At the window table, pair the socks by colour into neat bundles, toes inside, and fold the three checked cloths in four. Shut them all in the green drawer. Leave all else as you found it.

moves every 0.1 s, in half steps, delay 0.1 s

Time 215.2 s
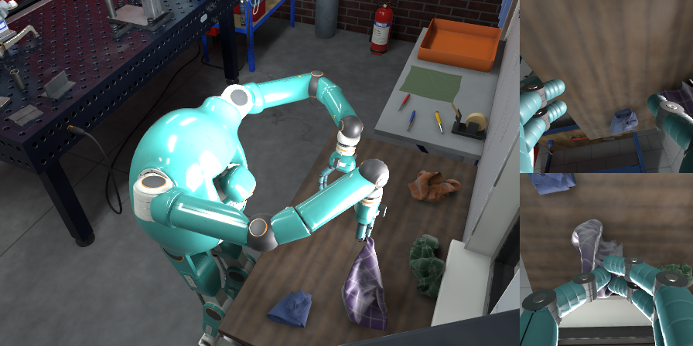C544 R561749442500600500542500591000t500495642i512505644m488508645e494714418 L554778507482592464576489436079t500549645i512452647m488452647e542730599

R466480536e490478485 L530534492483484519500
R465484537e489478486 L528538489483486519500
R465480537500500500500e489474487 L530536488483486519500
R463480538e491472491 L527538487483484519500
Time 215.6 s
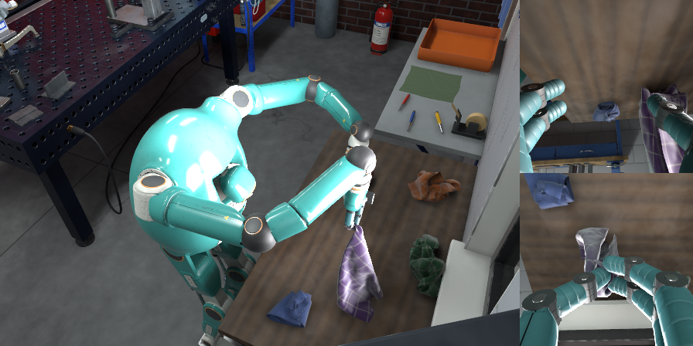C544 R554744449500600500542500591000t500495642i512505644m488508645e492709415 L561785506475583450584493447079t500549645i512452647m488452647e540736601

R466484534e492474493 L525536488484484517500
R474484528e492476497 L521526492486488513500
R482492518e495484498 L513518496492492511500
R493496508 L507508497
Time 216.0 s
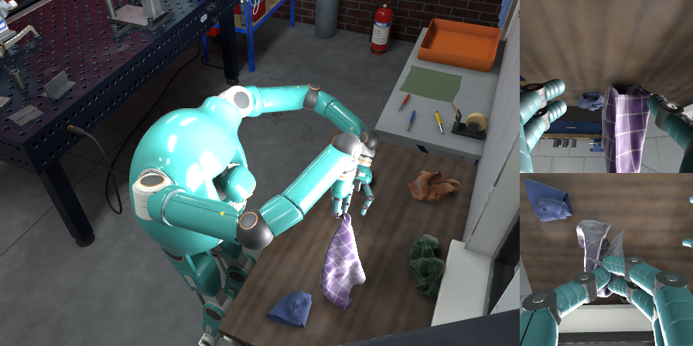C544 R547741456500600500542500591000t500495642i512505644m488508645e490704413 L566792504471573438590499457079t500549645i512452647m488452647e539745600

L502502499498500501500
hold
hold
hold
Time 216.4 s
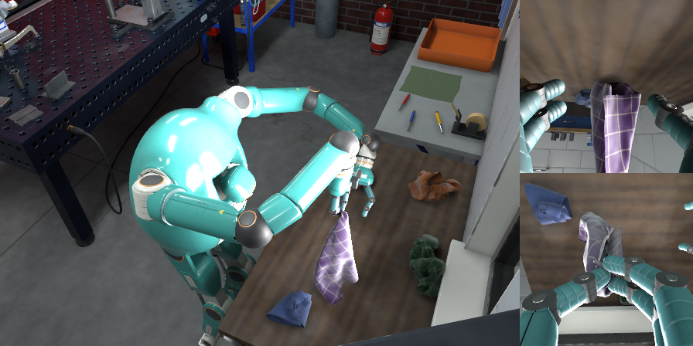C544 R546740457500600500542500591000t500495642i512505644m488508645e490703413 L567793503470571436591500458079t500549645i512452647m488452647e538746599

hold
hold
hold
hold
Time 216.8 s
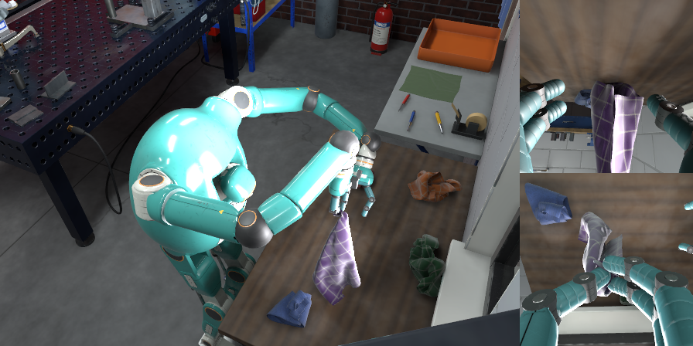C544 R546740457500600500542500591000t500495642i512505644m488508645e490703413 L567793503470571436591500458079t500549645i512452647m488452647e538746599

hold
hold
hold
hold
